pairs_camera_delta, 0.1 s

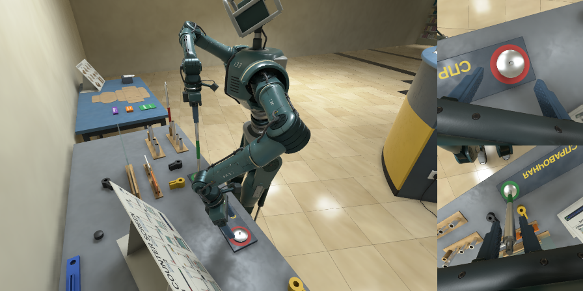R -97 -117 934, 1 85 52, 18 51 -84, 30. L 44 279 781, 44 78 45, -5 52 -85, 82. Base. Camera 721, 0 -85 -52

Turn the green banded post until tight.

R: position x=+0 y=+0 z=-1 rotation rx=+0.0 ry=-23.1 rz=-14.1 grip=+1 | base forward=+0 left=+0 turn_left=+0.0
